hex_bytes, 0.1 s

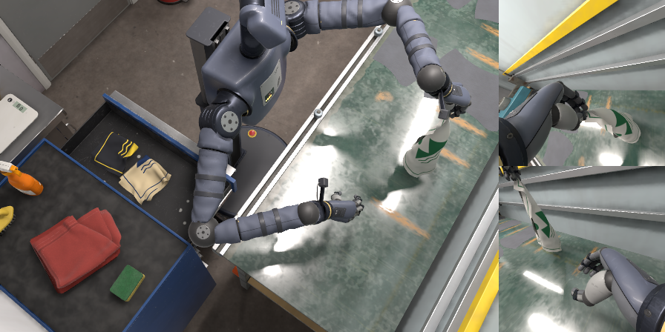R 306 1396 465, 26 74 62, 94 -5 -34, 39, tips 15 20 124, 20 73 126, 4 74 125, -13 74 122, -28 76 110. L 600 1202 668, 9 100 0, -99 9 -7, 0, tips 15 -45 122, 21 -58 125, 4 -54 123, -12 -52 122, -27 -54 109. Base. Camera 1581, -1 92 38, 100 2 0

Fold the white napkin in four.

83483A86680A84E80997B8008008008008008008008008008008008008008008007EF7FC81A7FD7FA7C6FFF800800800800800800800800800800800800800800800800800800
